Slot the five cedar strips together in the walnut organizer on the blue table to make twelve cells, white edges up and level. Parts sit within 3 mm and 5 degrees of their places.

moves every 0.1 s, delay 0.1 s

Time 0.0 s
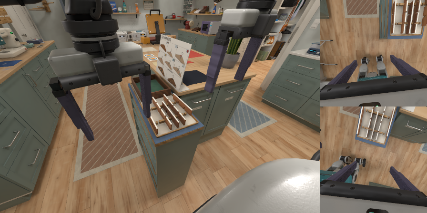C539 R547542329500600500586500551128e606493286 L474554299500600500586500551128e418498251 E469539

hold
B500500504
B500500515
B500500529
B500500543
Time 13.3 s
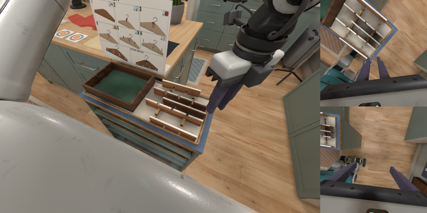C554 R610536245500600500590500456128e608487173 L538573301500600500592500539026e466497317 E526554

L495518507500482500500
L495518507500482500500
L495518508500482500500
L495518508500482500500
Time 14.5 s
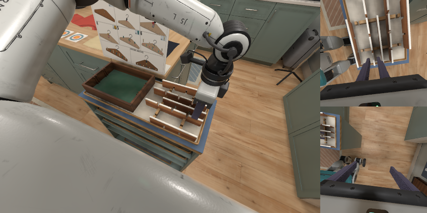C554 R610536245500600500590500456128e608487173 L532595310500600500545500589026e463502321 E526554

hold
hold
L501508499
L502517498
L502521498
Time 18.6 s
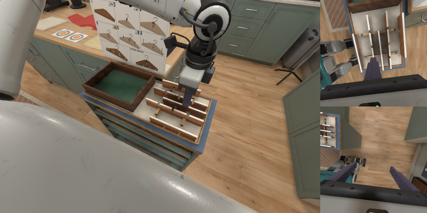C554 R610536245500600500590500456128e608487173 L524588314500600500545500589005e452499322 E526554

L525517487
L521516489
L515513492
L507507496
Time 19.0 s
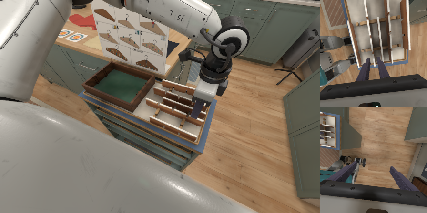C554 R610536245500600500590500456128e608487173 L533594309500600500545500589026e463503321 E526554

hold
hold
hold
hold
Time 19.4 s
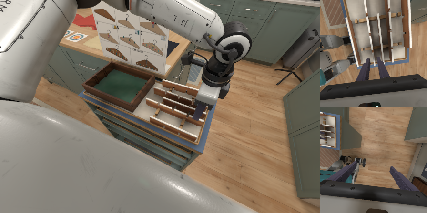C554 R610536245500600500590500456128e608487173 L533595309500600500545500589026e463503321 E526554

L500508500
L500517500500501500500
L500521500
L500520501
L500517500
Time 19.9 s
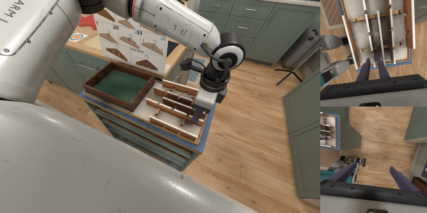C554 R610536245500600500590500456128e608487173 L533601309500600500546500589026e464506322 E526554

L500512500
L500506500
hold
hold
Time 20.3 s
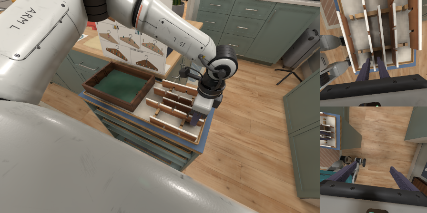C554 R610536245500600500590500456128e608487173 L533606309500600500546500589026e465509322 E526554

L500500500500500500474
hold
hold
hold
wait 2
